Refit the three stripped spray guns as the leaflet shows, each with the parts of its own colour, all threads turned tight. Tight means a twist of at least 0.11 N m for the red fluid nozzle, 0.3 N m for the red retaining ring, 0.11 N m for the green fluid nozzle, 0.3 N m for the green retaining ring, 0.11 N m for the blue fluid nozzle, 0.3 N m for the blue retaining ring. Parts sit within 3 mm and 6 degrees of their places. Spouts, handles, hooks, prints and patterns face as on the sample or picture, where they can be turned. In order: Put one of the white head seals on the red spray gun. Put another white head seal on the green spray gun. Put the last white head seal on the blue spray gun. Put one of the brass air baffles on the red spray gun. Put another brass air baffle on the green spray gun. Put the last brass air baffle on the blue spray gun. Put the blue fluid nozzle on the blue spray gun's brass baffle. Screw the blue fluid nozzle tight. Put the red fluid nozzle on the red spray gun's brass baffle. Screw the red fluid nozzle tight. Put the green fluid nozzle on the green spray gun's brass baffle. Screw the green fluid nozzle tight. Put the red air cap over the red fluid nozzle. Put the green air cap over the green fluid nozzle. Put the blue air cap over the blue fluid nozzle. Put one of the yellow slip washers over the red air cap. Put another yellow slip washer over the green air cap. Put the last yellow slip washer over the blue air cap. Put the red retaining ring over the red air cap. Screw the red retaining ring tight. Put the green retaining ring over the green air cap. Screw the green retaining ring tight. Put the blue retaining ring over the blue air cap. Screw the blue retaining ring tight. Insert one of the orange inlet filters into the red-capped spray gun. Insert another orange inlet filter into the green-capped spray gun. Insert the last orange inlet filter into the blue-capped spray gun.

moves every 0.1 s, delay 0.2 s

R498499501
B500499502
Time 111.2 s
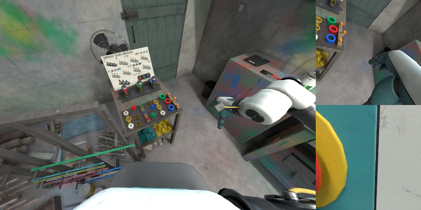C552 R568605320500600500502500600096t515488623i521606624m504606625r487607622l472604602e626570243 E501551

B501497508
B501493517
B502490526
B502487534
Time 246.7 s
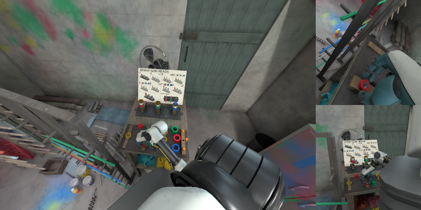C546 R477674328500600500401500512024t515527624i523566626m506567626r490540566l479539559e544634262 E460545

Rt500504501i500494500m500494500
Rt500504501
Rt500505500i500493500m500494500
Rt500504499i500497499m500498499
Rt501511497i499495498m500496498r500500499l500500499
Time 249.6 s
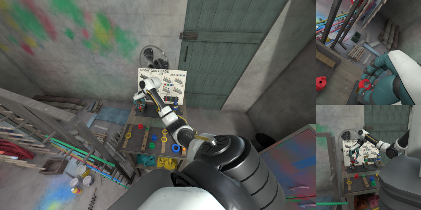C546 R468639391500600499401500512014t516532624i525560626m506561625r490542556l478541551e523609321 E460545

R499499522
R500505508
hold
R500499498
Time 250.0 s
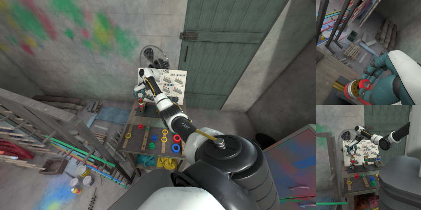C546 R468637402500600499401500512014t516532624i525560626m506561625r490542556l478541551e517598328 E460545

hold
hold
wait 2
R500498497
hold
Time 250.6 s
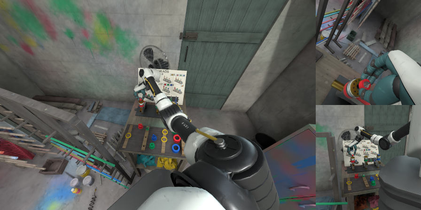C546 R468637403500600500401500512014t516532624i525560626m506561625r490542556l478541551e517598328 E460545

Rt501518494i497490496r500501500
hold
hold
hold
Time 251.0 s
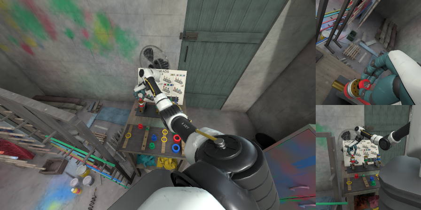C546 R468637402500600500401500512014t515531624i523560625m505560625r490543556l478541551e517599328 E460545

hold
R500499498
R500501498
R500503498
R500504498
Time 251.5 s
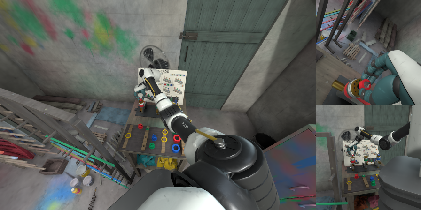C546 R468637402500600500401500512014t515531624i523560625m505560625r490543556l478541551e517599328 E460545

R500505498
R500505498
R500503498
R500498498
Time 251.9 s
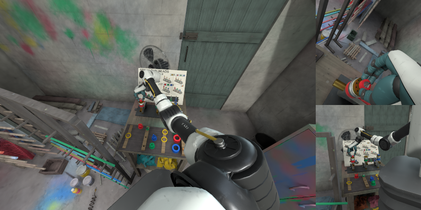C546 R468640402500600500401500512014t515531624i523560625m505560625r490543556l478541551e517599327 E460545

hold
hold
Rt500518494i499490497m501493497
hold
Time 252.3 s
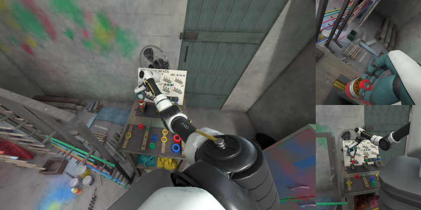C546 R468640402500600500401500512014t515531624i523560625m505560625r490543556l478541551e517599327 E460545

hold
R500498498500513500500
R500498498500526500500
R500498498501534500500
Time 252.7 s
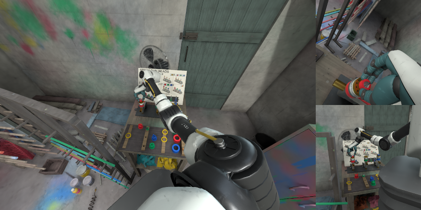C546 R468640402500600500401500517014t515531624i524560625m507561625r490543556l478541551e517601326 E460545

R500498499501535500500
R500498499500535500500
R500498499500532500500
R500498499501521500500t503517495m499491497
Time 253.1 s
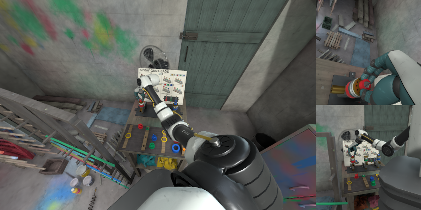C546 R468640402500600500419500559014t513532624i524560625m507562625r490543556l478541551e519610319 E460545

R500498499501510500500
hold
R500498499500500500500t503518494m500491496
hold
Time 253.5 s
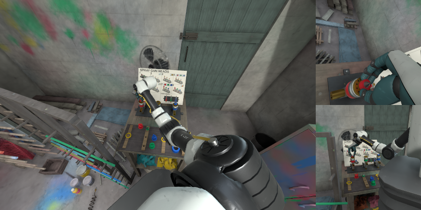C546 R468640403500600500432500573014t514531624i524560625m506561626r490543556l478541551e517612316 E460545

Rt501509497i499495498m500496498
Rt499500500i500499500m499500500
Rt500498500i500502500m499502500
Rt500496500i500504500m500504500
Rt500491500i500511500m500510500r500499502l500499501
Rt500487500i499516500m500514500r500498504l500498505
